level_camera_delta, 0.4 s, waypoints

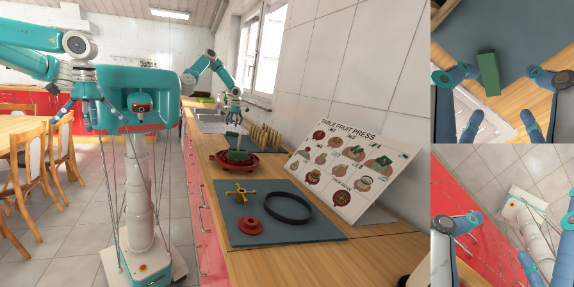R -359 169 591, 1 100 0, -34 0 94, 62, tips 0 -38 123, 95 0 110, 0 38 123, -95 0 110. L 151 305 1363, -1 100 1, 26 1 -97, 72, tips 0 43 123, 43 0 123, 0 -43 123, -43 0 123. Base. Camera 416, 3 32 95, 100 -8 0

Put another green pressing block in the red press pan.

R500499499500501500501t500501500i501500499m500499500r497500498 L502546526501484499501t500500500i500500500m500500500r500500500 B500500500
